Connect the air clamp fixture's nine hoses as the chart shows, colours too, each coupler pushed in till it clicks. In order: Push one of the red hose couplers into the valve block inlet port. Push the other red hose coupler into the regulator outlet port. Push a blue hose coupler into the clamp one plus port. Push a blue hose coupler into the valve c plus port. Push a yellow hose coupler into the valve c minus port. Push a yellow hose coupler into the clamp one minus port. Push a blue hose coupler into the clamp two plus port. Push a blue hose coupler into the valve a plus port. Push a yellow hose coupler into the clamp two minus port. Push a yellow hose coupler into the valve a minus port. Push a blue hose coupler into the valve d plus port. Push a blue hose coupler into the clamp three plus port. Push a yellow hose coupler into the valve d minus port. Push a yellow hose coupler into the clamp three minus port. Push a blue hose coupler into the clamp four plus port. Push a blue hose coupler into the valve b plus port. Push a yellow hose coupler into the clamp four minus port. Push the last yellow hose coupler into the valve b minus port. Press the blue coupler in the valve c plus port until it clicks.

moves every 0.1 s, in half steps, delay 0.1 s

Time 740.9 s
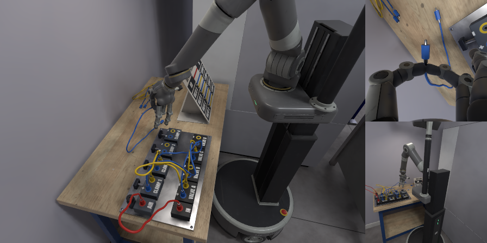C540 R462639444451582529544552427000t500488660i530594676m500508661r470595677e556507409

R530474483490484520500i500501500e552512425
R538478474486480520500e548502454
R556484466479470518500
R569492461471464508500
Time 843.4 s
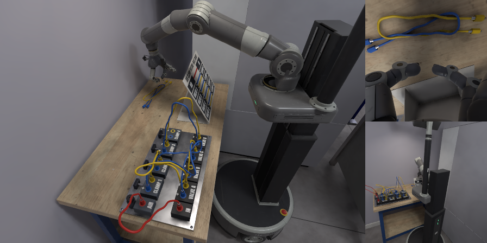C540 R461655543510599504557491582021t500477658i530624657m500521660r470622659e518549474

R498548600522494528500
R498548594520494527500
R498546575516494522500
R499546551512496515500
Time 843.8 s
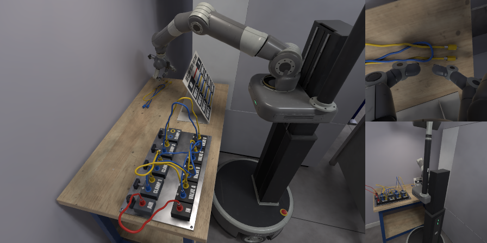C540 R460664565491598518554490583021t500477658i530624657m500521660r470622659e520551482

R498538524507498508500
R496526506504500505500
R497514497
hold
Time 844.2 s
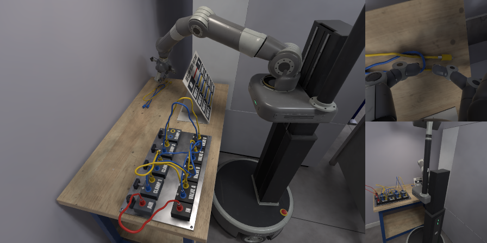C540 R460672570486597522553489584021t500477658i530624657m500521660r470622659e521556486

hold
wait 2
R500500500
R502508499t500501499m500498499r500502498
R504526501t500506497i500496504m500489495r500500499
